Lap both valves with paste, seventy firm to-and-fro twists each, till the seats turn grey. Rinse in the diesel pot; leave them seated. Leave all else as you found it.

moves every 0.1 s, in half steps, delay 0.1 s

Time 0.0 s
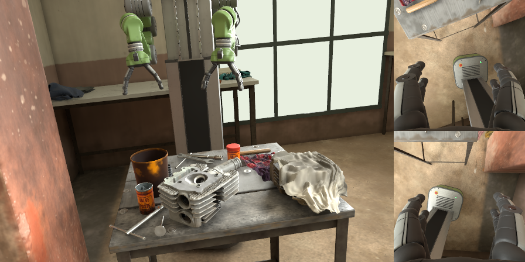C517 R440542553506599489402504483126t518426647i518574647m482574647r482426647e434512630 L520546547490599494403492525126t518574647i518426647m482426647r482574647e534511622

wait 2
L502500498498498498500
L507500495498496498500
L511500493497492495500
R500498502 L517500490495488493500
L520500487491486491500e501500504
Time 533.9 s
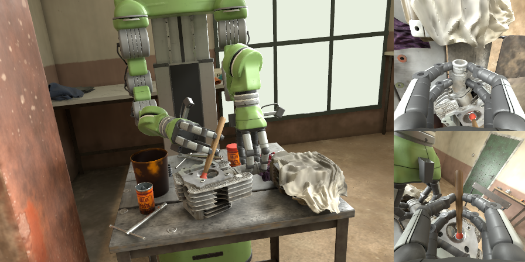C517 R504557414564505423433455441007t518488646i518511646m482511645r482488645e443563536 L529577422504598482511482402023t519520646i518481646m482480646r482520646e530540506

hold
hold
R498504502
R498504502500498500500
R496504499506486503500
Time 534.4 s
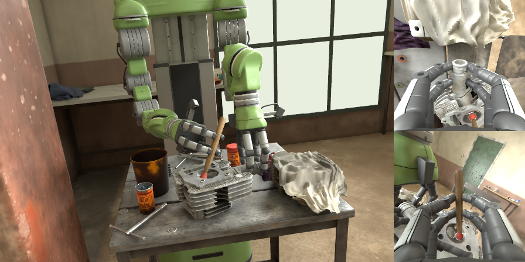C517 R504557414556500417426455450007t518488646i518511646m482511645r482488645e443564538 L529577422504598482511482402023t519520646i518481646m482480646r482520646e530540506

R496502497513472508500
R494502497515466510500
R494502497515464508500
R494502497515464508500i501464477m501466478r501536478
R494502497515462510500
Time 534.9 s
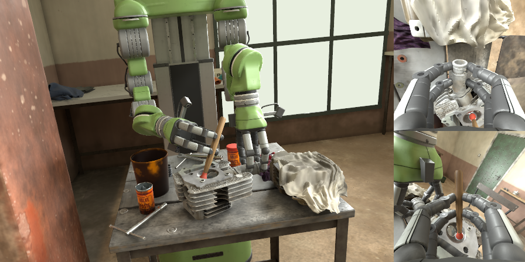C517 R504557414574511433443457430007t518488646i518511646m482511645r482488645e442562531 L529577422504598482511482402023t519520646i518481646m482480646r482520646e530540506

R496502497515462510500
R496502497517464510500
R496502497517464510500
R497502495515464510500
R497502495515462510500
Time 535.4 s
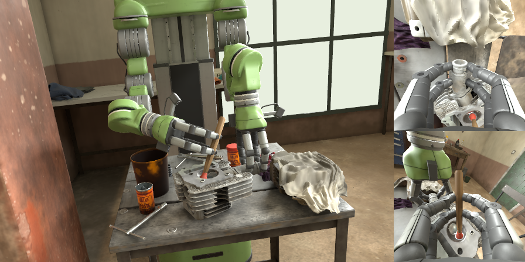C517 R504557414589523460470463412007t518488646i518511646m482511645r482488645e441553513 L529577422504598482511482402023t519520646i518481646m482480646r482520646e530541506

R497502495515462510500
R497502495515464510500
R498502498513468508500
R498504502504494503500
R499504506492520497500
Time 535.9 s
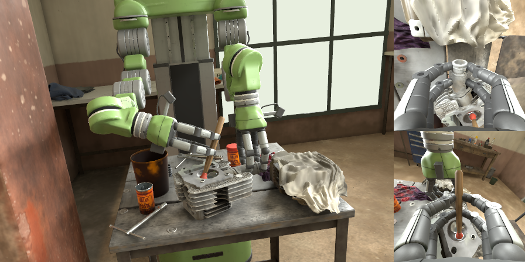C517 R504557413594534498507476403007t518488646i518511646m482511645r482488645e440536492 L529577422504598482511482402023t519520646i518481646m482480646r482520646e530541506

R499506510487534494500
R499506508485536492500
R501506506485536492500
R501506506485536492500
R501506506485538492500
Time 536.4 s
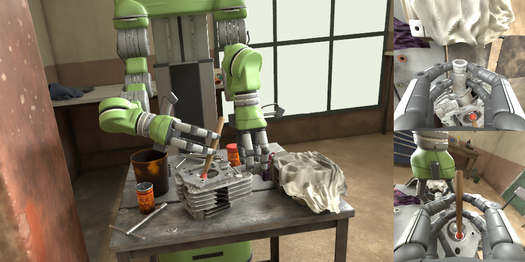C517 R504557414592528473483467407007t518488646i518511646m482511645r482488645e440550509 L529577422504598483511482402023t519520646i518481646m482480646r482520646e530541506

R501506506485538492500
R501506506485536492500
R503506506485536492500i501464477m501466478r501536477
R503506505485538492500
R501506504485538492500
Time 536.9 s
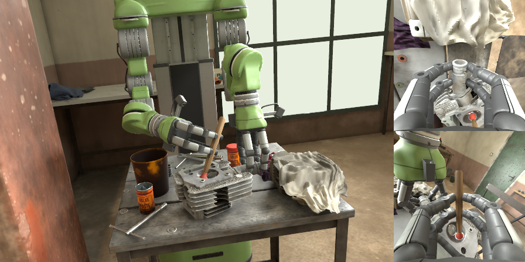C517 R504557414579515441451458423007t518488646i518511646m482511645r482488645e442560528 L529577422504598483511482402023t519520646i518481646m482480646r482520646e530540506

R501506504485538492500 Lt500488495i499515495r499484495
R501506504487532492500
R499504504496508497500
R496504499507480505500
R494502497513468508500 Lt500487495i499517494r499483493
